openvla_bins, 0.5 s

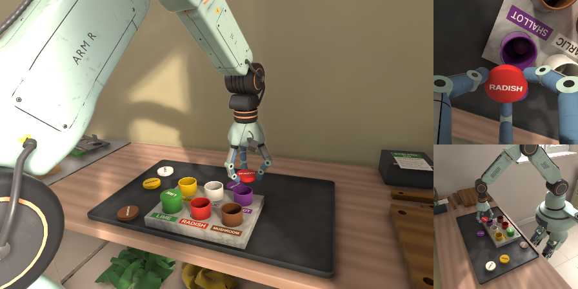R 81 78 730, 6 93 36, -90 -11 42, 49, tips 0 -32 146, 28 17 146, -28 17 146. Base. Camera 1267, -5 -94 -35

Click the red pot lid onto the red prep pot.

52 142 78 131 193 153 61 128 128 128 128 128 128 128 128 128 128 128 128
